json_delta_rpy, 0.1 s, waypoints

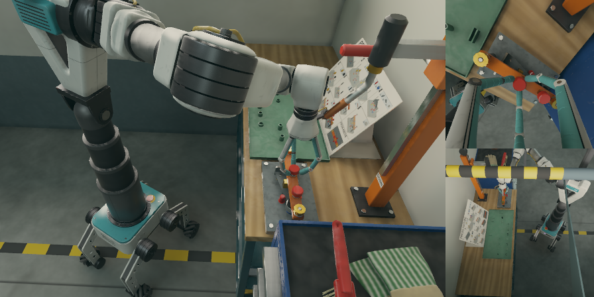R 181 -643 906, -2 -8 -100, -84 -54 7, 29, tips 0 -20 198, 17 10 200, -21 11 200. Base. Camera -420 -735 1583, 60 34 -72, 51 -86 2

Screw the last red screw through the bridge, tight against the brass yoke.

{"arm": {"position": {"x": -1.1, "y": -0.2, "z": -0.5}, "rotation": {"roll": 1.6, "pitch": 2.5, "yaw": 33.0}, "grip": 0.19, "thumb": {"thumb_x": 0.0, "thumb_y": -3.1, "thumb_z": 0.0}, "index": {"index_x": 4.0, "index_y": 2.0, "index_z": 0.0}, "middle": {"middle_x": -2.0, "middle_y": 2.5, "middle_z": 0.0}}, "base": {"forward": 0.0, "left": -0.1, "turn_left": 0.0}}
